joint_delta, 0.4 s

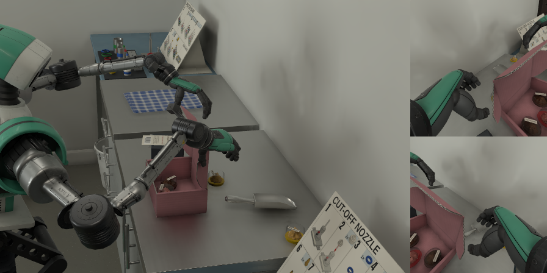R joints 50 78 -21 110 85 -59 28, 544 -304 1075, 19 36 -91, 97 6 22, 60, tips 15 9 124, 21 85 125, 4 84 125, -13 85 121, -28 87 109. L joints 97 29 -73 78 93 -53 16, 625 -25 1075, -3 -40 -92, -80 56 -22, 60, tips 15 -9 124, 21 -84 125, 4 -84 125, -13 -85 122, -28 -86 109. Torso joints 222. Base. Camera -243 -1604 1851, 45 78 -43, 87 -49 4

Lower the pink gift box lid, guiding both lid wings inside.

R533448488494517458412501t500501500i500500500m500500500r500500500l500500500 L490474519490540474401499t501500500i500500500m500501501r500500500l500500500 B500500500
